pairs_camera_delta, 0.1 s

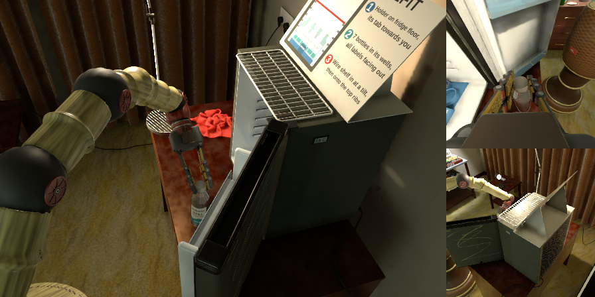R -68 111 1062, 32 93 -16, -92 26 -31, 31. Base. Camera 1780, 5 -72 -69

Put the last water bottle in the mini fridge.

position x=-1 y=+2 z=+4 rotation rx=-0.1 ry=+1.1 rz=+1.0 grip=-11
